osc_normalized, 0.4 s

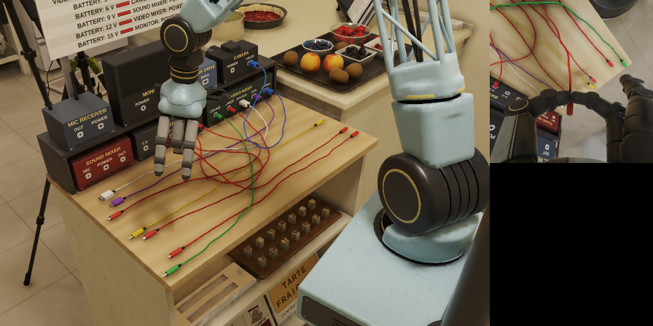R 620 14 200, 8 8 -99, -51 86 3, 0, tips 0 -12 158, 30 95 176, 0 8 160, -30 95 176. Camera -56 687 832, 48 -66 -59, -81 -59 0

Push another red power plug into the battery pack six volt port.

[0.200, -0.232, 0.015, -0.048, 0.011, -0.435, 1.00, 0.000, 0.000, 0.000, 0.000, 0.000, 0.000, 0.000, 0.000, 0.000, 0.000, 0.000, 0.000]
